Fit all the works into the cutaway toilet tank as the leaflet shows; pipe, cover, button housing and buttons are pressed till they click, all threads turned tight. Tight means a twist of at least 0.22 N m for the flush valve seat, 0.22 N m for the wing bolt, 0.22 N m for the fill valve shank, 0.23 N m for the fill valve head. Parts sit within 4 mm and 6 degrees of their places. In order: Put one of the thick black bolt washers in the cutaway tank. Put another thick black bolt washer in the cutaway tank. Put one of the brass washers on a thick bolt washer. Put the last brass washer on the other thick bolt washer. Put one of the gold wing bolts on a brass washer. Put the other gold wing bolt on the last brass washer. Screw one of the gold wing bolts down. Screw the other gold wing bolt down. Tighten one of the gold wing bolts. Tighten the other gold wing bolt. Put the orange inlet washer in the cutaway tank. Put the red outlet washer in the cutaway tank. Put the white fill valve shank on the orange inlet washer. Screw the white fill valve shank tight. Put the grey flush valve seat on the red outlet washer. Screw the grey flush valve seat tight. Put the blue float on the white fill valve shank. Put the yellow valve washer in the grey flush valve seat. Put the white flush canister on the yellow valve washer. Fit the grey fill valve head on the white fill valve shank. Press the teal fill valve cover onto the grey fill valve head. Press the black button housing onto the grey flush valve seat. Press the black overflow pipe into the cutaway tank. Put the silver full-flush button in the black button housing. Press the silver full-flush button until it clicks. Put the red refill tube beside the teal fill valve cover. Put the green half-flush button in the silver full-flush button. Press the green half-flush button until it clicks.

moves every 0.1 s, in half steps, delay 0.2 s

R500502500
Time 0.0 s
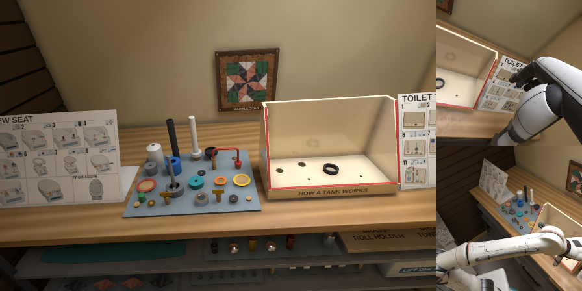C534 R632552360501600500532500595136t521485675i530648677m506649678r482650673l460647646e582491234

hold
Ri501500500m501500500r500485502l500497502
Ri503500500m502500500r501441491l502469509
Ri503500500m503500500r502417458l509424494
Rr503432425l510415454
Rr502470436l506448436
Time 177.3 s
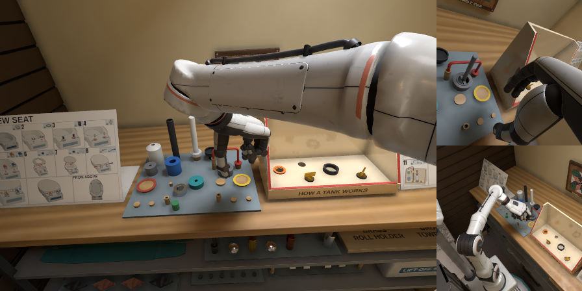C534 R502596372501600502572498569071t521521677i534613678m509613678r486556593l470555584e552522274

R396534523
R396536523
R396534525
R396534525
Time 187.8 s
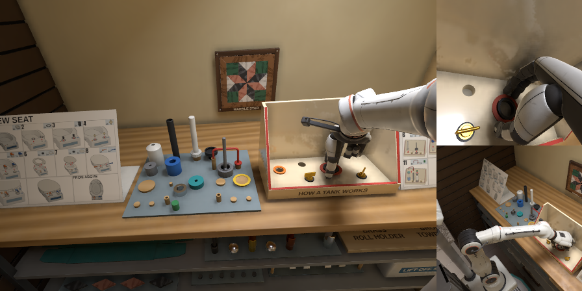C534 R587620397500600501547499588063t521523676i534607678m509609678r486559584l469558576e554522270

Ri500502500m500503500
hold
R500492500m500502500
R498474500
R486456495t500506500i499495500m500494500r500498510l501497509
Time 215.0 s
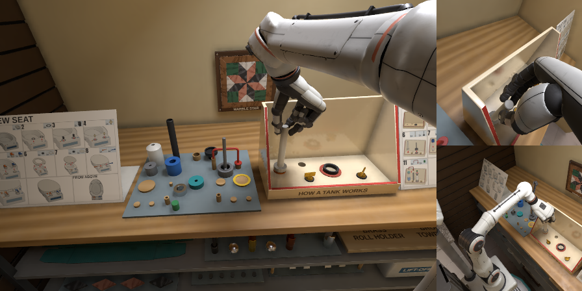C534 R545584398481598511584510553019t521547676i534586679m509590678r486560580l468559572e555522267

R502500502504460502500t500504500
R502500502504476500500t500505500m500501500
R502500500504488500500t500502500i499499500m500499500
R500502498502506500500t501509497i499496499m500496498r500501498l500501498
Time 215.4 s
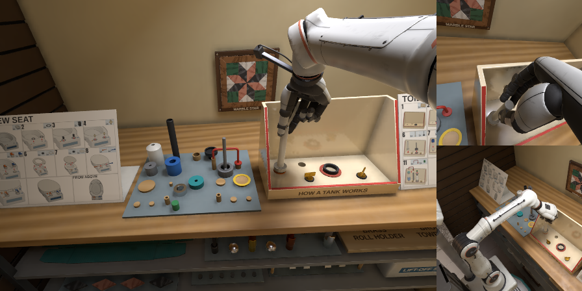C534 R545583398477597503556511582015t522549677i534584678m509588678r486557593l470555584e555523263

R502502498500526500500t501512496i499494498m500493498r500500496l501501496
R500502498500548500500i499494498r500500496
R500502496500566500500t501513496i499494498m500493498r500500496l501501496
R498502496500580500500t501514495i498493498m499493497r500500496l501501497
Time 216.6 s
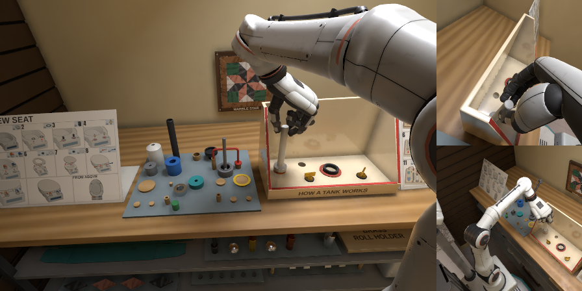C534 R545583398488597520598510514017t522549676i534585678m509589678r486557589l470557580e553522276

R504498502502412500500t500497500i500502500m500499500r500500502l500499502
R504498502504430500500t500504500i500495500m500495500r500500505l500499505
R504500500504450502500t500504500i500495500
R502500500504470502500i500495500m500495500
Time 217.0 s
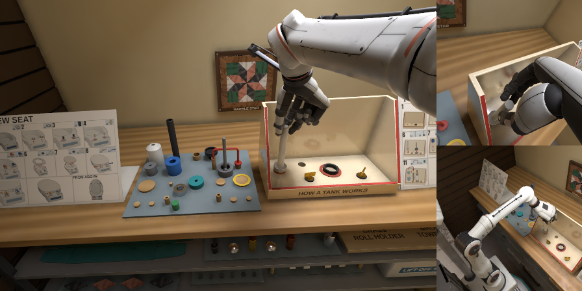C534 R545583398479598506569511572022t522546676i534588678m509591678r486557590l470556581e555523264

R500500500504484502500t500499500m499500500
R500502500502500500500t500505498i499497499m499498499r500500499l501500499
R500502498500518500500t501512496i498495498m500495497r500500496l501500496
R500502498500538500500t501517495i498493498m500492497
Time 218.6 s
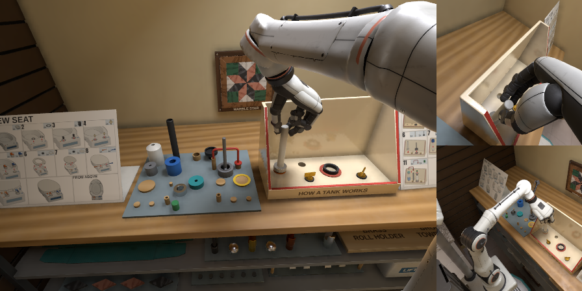C534 R545584398483597514591510540019t521548676i534586678m509591678r486557588l470557580e555522270

R504498502504442502500t500504500i500494499m500495500
R504498502504462500500t500504500i500493499m500495500
R500500500504478500500t500501500i500499500m500499500
Rt501507498i499497499m500498499r500500499l500500499
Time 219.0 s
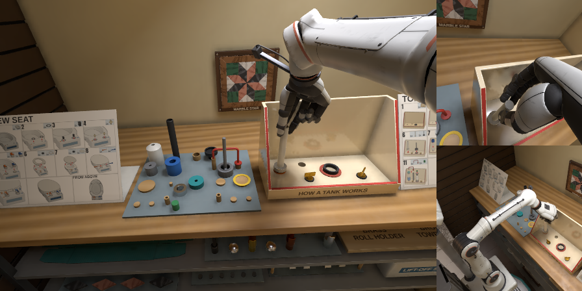C534 R545583398477597504559511580015t521549677i534583678m509588678r486557593l470556584e555523264

R500502498502510502500t501514496i498494498m499495498r500500496l501500496
R500502498500530500500t501518494i498491497m499492496
R500500496500550500500r500500496l501501496
R500502496500568500500t502516495i499491497m500491497r500501496l501501496
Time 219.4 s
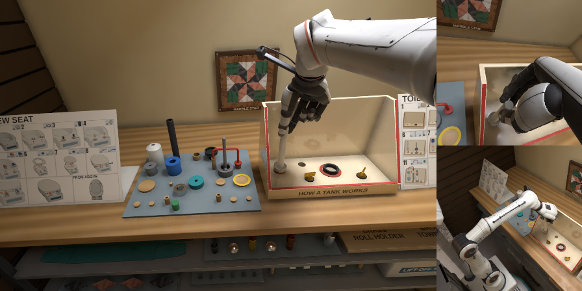C534 R545583398477597505559510580013t521551676i534582678m509588678r486557591l470556582e555523263

R498502496498586498500m500491497r500501496
R496502496498596498500t502513496i498492497m500492497l500500498
R496500496498586498500t500506499i499497499m500497499r500500501l500500501
R498500498498564500500t499500500i499501500m500501500r500500502
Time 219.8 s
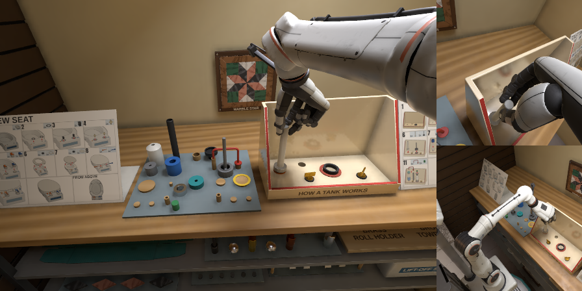C534 R545583398483597517592509537011t521551676i535582678m509587678r486557586l470557578e554522273

R500502498496520500500t500499500i500501500m500501500
R502502498496472500500t500498500i500502500m500502500
R506502500498432502500t500498500i500502500
R506502500500406502500t500497500i499503500m500504500
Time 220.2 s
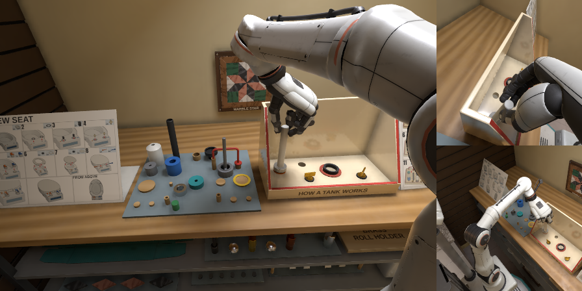C534 R545583399490597521599509506015t521550677i534584678m509589678r486557588l470557579e552523279

R506500500500404502500m500502500
R504500502502414502500t501501500i500498500m500499500r500500504l500499504
R502500504504432502500t501505500i500494500m500494500r500500506l500499506
R502500502504456502500i500494500
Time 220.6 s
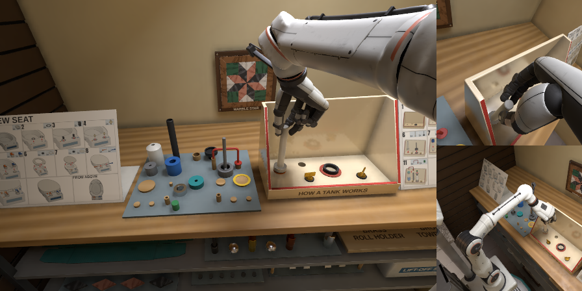C534 R545583398479597509577511563021t521547677i534587678m509592678r486557588l470557579e555522265

R502500500504474500500t500505500i500493500m500494500
R502500500504486500500t500504499i499497499m500498499l501500500
R500502498502502500500t501511496i498494497m500496497r500500497l501500497
R500502498500520502500t501517494i498492496m500493496r500500496
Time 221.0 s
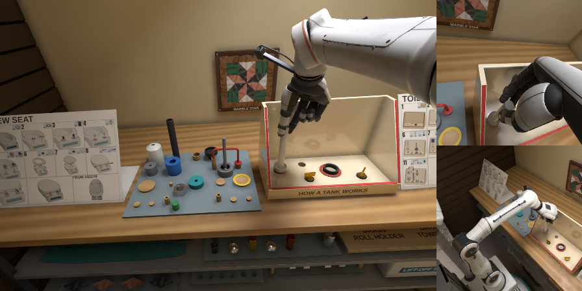C534 R545583398478597503554510584013t522550677i534581679m509587679r486557593l469556585e555523263

R500500498500542500500t501517494m500492496r500500496l501501496
R500500496500564500500r500500496l501501496
R498500496500580498500i498492497r500500496
R498500496498594498500r500501496l500501497
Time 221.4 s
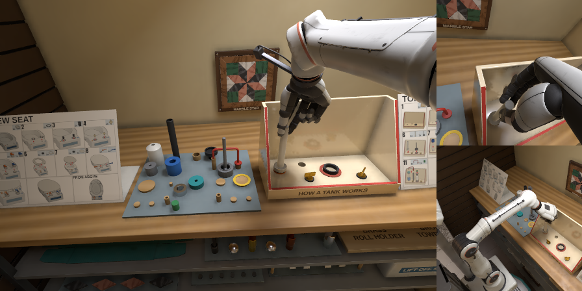C534 R545584398478597508571510570011t521551676i534581678m509588678r486557589l470557581e556522265

R498500496498594498500t501515495i498491497m499491497r500501496l500501497
R498500496498574500500
R498500496498548500500r499501496l500501497
R500500496496522500500
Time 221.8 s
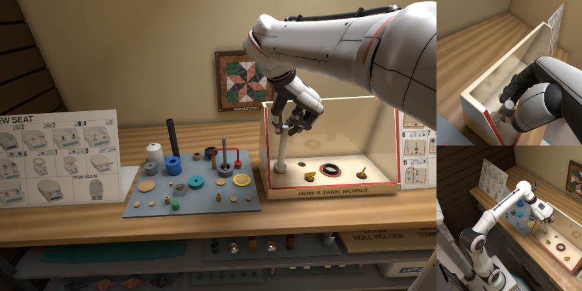C534 R545584399488597521599509512011t522552676i534581678m509588678r486558584l470558576e552523279

Rr499501497l500501497
Rr500502498
hold
R500502498500500500500
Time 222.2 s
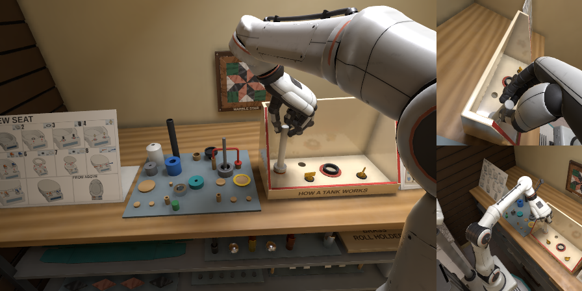C534 R545584399492597522600509496011t522552676i534581678m509588678r486559580l469559573e550523283

hold
hold
hold
R500502498500500500500
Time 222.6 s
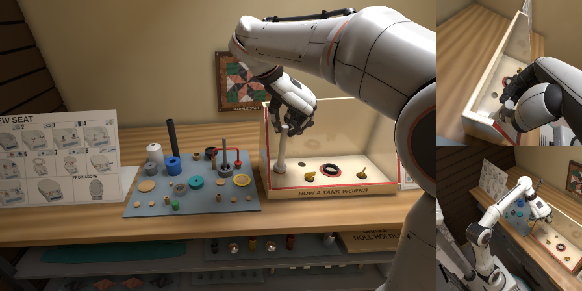C534 R545584399492597522600509496011t521552676i534581678m509588678r486560580l469559572e550523283

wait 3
R502500496t501511496i498494497m500493497r500501499
R501500494498496502500t500504499i499498499m500498499r500501500
R502500496498476502500t500499500i500501500m500501500r500499500
R504498496500452502500i500501500m500501500r500499500
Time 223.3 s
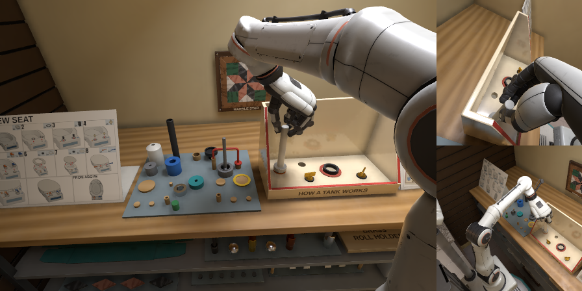C534 R545584399493597522600508496012t522551676i534581678m509588678r486560579l469559572e550523283

R506500498500424502500t499498500i500501500m500502500
R506500500500406502500t499498500i500501500m500503500
R504500502502408502500t499496500i500503500m500504500
R504500502504418502500t500501500i499499500m500498500r500498510l501497509
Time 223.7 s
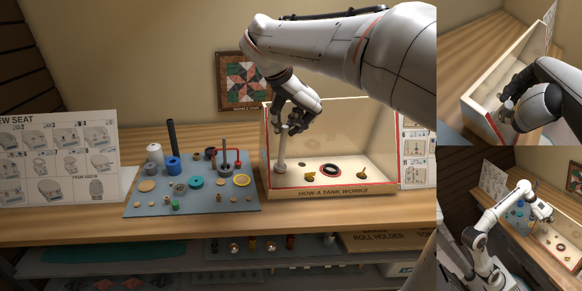C534 R545584398484598515592510537016t522549676i535584678m509590678r486560580l469559572e555522270

R504500502504438502500t500504500m500495500r500498514l501496512
R504498502504458502500i499499500
R500500500504476500500t500499500m500494499
R500502500502490500500t500504499i500496499m500497499
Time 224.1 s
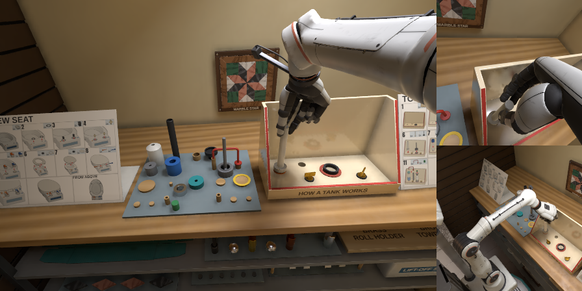C534 R545584398477597504560511580016t521549677i534584679m509589678r486557591l470555582e555523264

R500502498502508502500t501511497i499493498m500495498r500500496l500501497
R500502498502524502500t501513496i499493498m500495497l501501496
R500500496500546500500t501513496m500494497r500500496
R498502496498566498500t502513496i499493498m499493497r499500496l501501496
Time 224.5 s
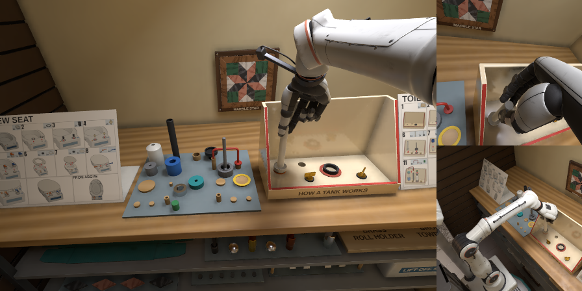C534 R545584398477597505558510581013t521550676i534582678m509587678r486558591l470556582e555523263

R498502496498584498500t502514495m499491496r499500496
R498502496498596498500i498492497
R496500496498590498500t501507498i499496499m500496499r501500500
R496500496498570498500t499500500i499500500m500501500r501500502l500499502
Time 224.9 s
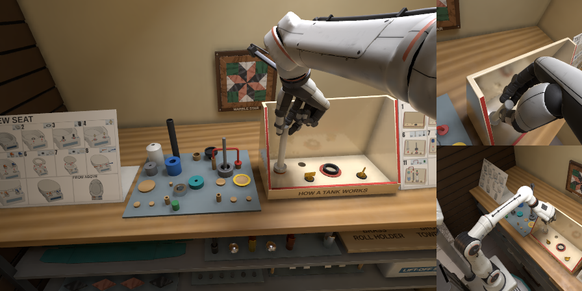C534 R545583398482597516591510541012t521552676i534582678m509587678r486557586l470557578e554522272

R500500498498530500500t500499500i500501500m500502500r500500502
R502502498496482500500t500498500i500502500m500502500
R506502500496440502500t500498500i500502499m500502500
R506502500498410502500t500497500i500503499m500503500
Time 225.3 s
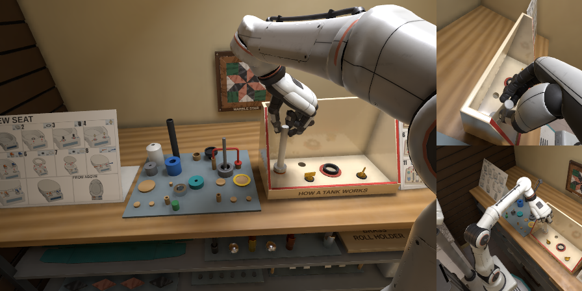C534 R545583399490597522600509504015t521550676i534584679m509589678r486557588l470556579e552523279

R506500500502402502500
R504500502504410502500t500497500i500504500m501500500r500500502l501500501
R504500502504428502500t500504500i499497500m500495500r500500506l501499505
R502500502504450500500t500504500
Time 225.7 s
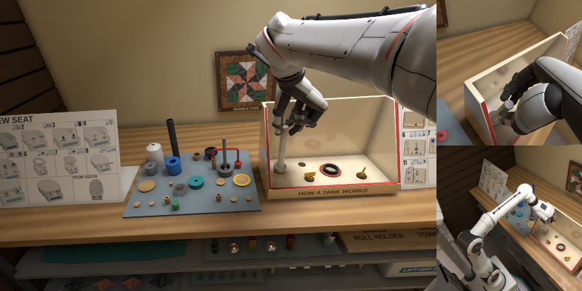C534 R545584398480597510579510561021t521547676i534587678m509592678r486557588l470556580e555522266

R502500502504470500500m500495500l500500503
R502500500502484502500t500498500i500496500m500499499
R500500500502498502500
R500502498502516500500t500501500i500501500m500498499
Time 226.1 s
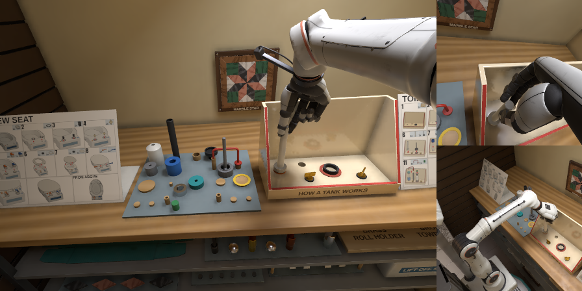C534 R545584398478597503554510583016t521549676i533584678m509588678r486557594l470555584e555523263

R500502496500538500500t501508498i499498499m500495499r500500498l500500498
R498502496500560500500t501513496i499496498m499493498r500500496l501500496
R498502496498576498500t501514496i499494498m499491497r500500496l501501496
R496502496498592498500t502514496i499493498m499491497r500500496l501501496
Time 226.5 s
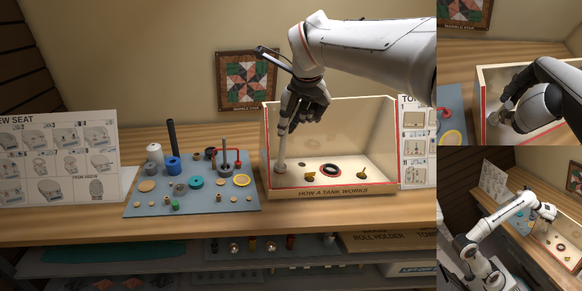C534 R545583398478597508569510572014t521550676i533584678m509588678r486557593l470556583e556523264

R496502496498596498500t501509498i499495499m500494498r500500498l501500499
R496502496498578498500t500502500i500499500m500499500r500500501l500499501
R498502498498548500500t500499500i500501500m500501500r500500503l500499502
R500502498496500500500t500498500i500502500m500502500
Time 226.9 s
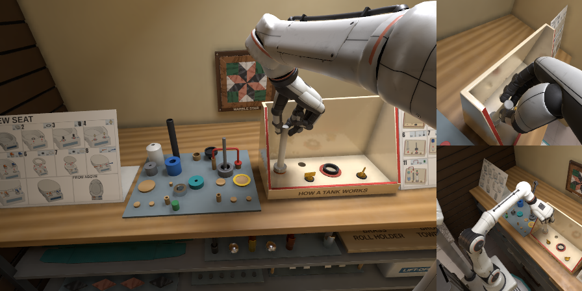C534 R545583398488597521598509515013t521551676i534584678m509587678r486557588l470556580e552523278

R504504500496456500500t500498499i499502499m500502499l500500501
R506502500498422502500t500498500
R504502502500404502500m500501500
R504500502502406502500t500499500m500499500
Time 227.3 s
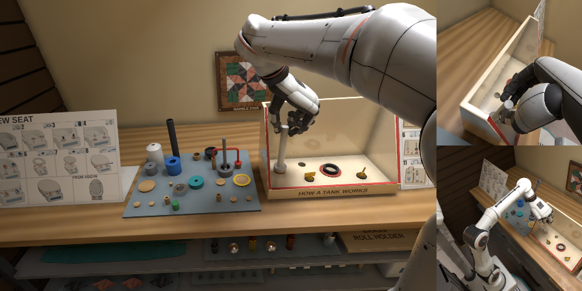C534 R545584398486597518597510523018t521549676i534586678m509590678r486557591l470555582e554522274

R504500502504420502500t500501501i500500501m500498501r499500503l500500503
R504498502504442502500t500503501i500498501m500495500
R502498502504462500500i500497501m501500500r500500502
R500500500504480500500t500505500i500495500
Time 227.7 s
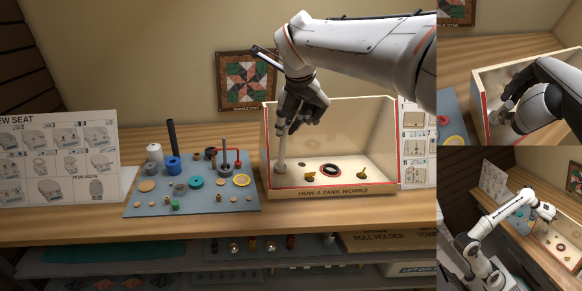C534 R545584398478597505564511576018t521548677i533587678m509589678r486557593l469555584e555523264

Rt500501500i500494500m500501500
R500502500502510500500t500502499i500498499m499498499
R500502498500528500500t501508497i499496498m499495498r500500498l501500499
R500502496500550500500t502516495i499494497m500493497r500500496l501501496
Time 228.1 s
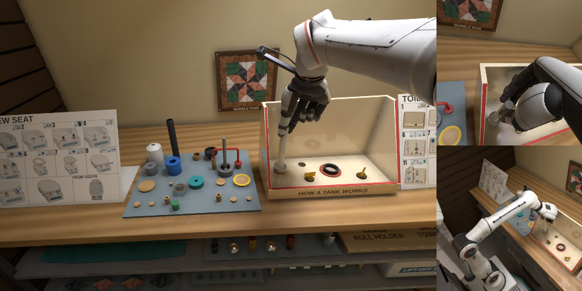C534 R545583398477597504555510583015t521549677i534583679m509590678r486557594l469555585e555523263

R500502496500568500500t503519494i499492497m500491497r500500496
R498502496498586498500i498491497r500500496l501501496
R498500496498598498500t502514496i498493498m500493498r500500497
R498500498498588498500t500506498i499497499m500497499r500500499l501500500
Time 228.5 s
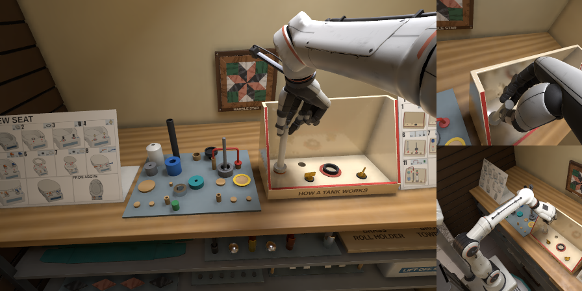C534 R545584398480597513584510554011t521552676i534582678m509588678r486557590l470556581e555522269

R498502498498564500500t499500500i500500499m500501500r500500502l500500502
R500502498498520500500t500499500i500501500m500502500
R504500498498472500500t500498500i500502500m500502500
R506502498498432502500t500498500i500502500m500502500
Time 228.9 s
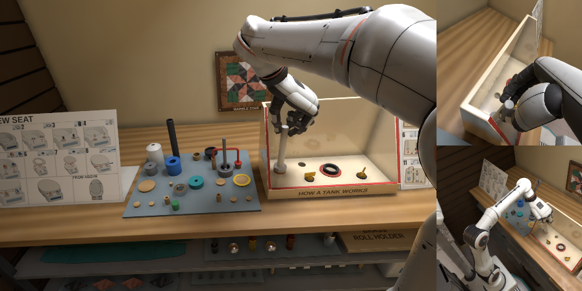C534 R545583399491597523600509501014t521551677i534583678m509590678r486557589l470557581e551523281

R506502500498406502500t500497500i500503500m500503500
R506500501500404502500m500501500
R504500502502414502500t500501500i499499500m500499500r500500504l500499503
R502500502504434500500t500505500i499495500m500494500
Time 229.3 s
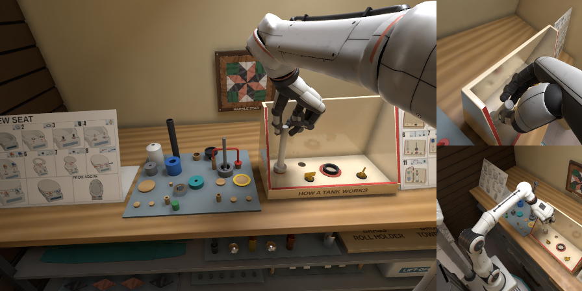C534 R545584398481597512586510550020t521548677i534587678m509592678r486557590l470557581e555522268

R502500502504456500500
R502500500504474502500t500500499i500495500m500494500
R502500500504486502500t500502499i500499499m500498499
R500500498502502500500t500510497i499497498m500496498r500500498l500500499
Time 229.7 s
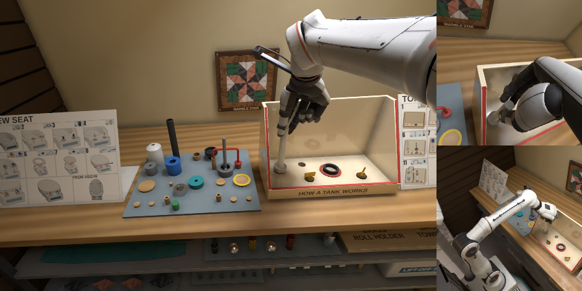C534 R545584398478597503557510582014t521550677i534583678m509588679r486557594l470556584e555523263

R500500498500520500500t501517496i499494498m499494497r500500496l501500496
R500500498500542500500t501519494i499492497m499491496r500500496l501501496
R500502496500564500500r500500496l501501496
R498502496500580500500i498492497r499500496l501501496
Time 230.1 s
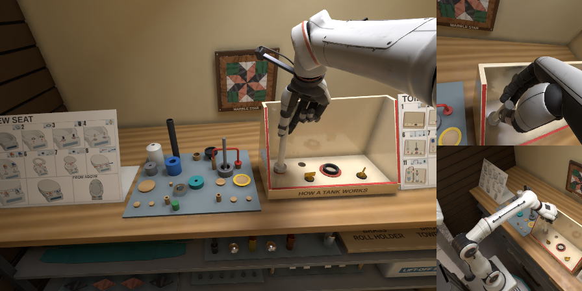C534 R545584398477597505562510578012t521551677i534582678m509588678r486557591l470556582e555523264

R498502496498592498500t503517495i498492498r499500496
R496500496498592498500r500501496l500501497
R496500498498574498500r500501496l500501497
R498502498496548500500
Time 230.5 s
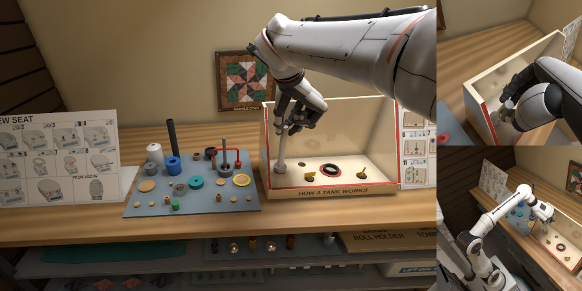C534 R545584398485597519596510527011t521552676i534582678m509588678r486557586l470557577e553522276

R500502498496522500500r500501496l500501497
hold
hold
Rt502513496i498493498m500492497r499501499
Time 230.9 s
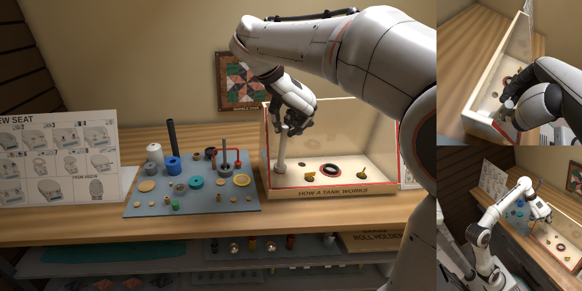C534 R545584399492597522600509496011t521552677i534582678m509588678r486558581l469559574e550523283

Rt501505499i499497499m500497499r500501500
R502502496500478502500t500499500i500501500m500501500r500500501l500500501
R504502498500452502500t500499500i500501500m500501500
R506502498500422502500t500498500i500502500m500502500
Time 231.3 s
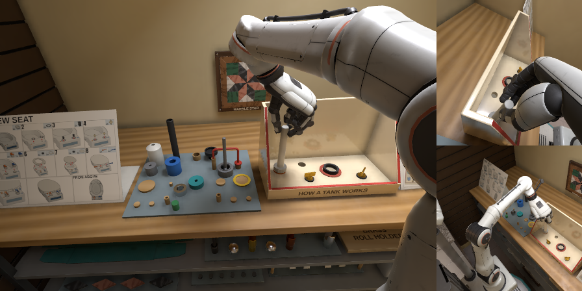C534 R545583399491597521600509502013t522551677i534583678m509589678r486559581l469559573e551523281

R506502500500404502500t499498500i500502500m500503500
R504500500502406502500t499495500i500506500m500505500r500499501l501499501
R504500502504416500500t500503500i499497500m500497500r500499512l501497511
R504500502504438500500t500506500i499493500m500494500l501497511
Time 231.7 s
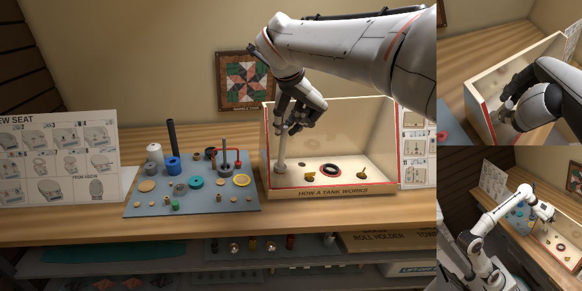C534 R545584398479597510579511560020t521548677i534587679m509592678r486558582l469559574e555522267

R502500502504460502500i499493499
R500500502504476502500t500502499i500497499m500499499
R500500500502488500500t501508497i499496498m500497498r499500500l500500499
R500502498502506500500t501515495i499493498m500494497r499500496l501500496
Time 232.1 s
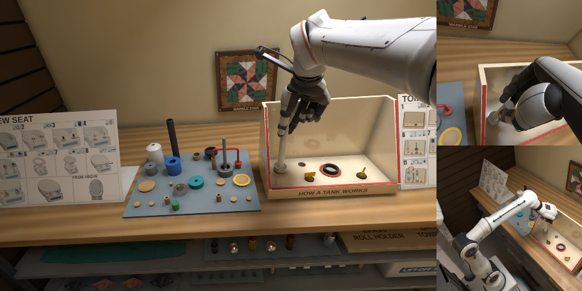C534 R545584398477597503554510583014t521550678i534583678m509588678r486557593l470555585e555523263

R500500498502526500500t502520493i498491497m500491496r500500496
R500500498500548500500t501517494i499492497m500492497r500500496l501501496
R500500496500566500500t502518494i498492497m500491497r500500496l501501496
R500500496500582500500r500501496
